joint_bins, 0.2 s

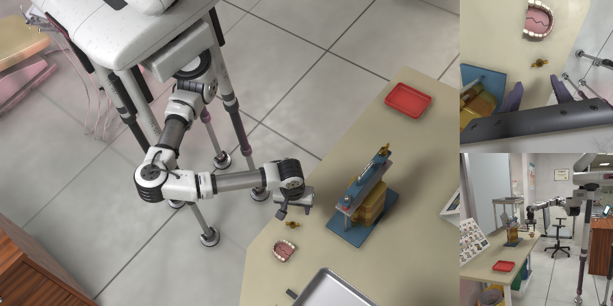R joints 63 97 -96 121 -87 81 -69, 656 -22 885, 0 0 -100, -81 -59 0, 56. Torso joints 642. Base. Camera 1197 -423 2298, -50 23 -84, 65 74 -18

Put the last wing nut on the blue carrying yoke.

134 124 121 126 122 124 119 130 128 128 128 128
